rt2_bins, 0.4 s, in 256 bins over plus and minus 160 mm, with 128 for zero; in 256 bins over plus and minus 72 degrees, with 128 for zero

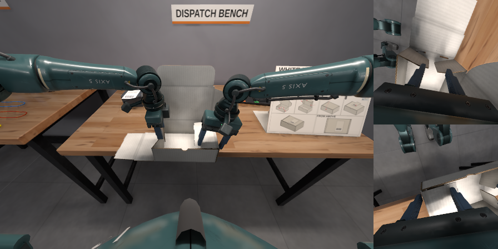R 411 -78 861, -3 21 -98, 1 98 21, 69. L 471 111 866, 10 -1 -99, 99 6 10, 50. Base. Head 1 40. Camera 112 1 1199, 77 2 -64, 2 -100 0

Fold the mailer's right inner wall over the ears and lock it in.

0 129 124 107 104 137 128 118 128 128 128 128 128 128 135 128 128 128 128 128
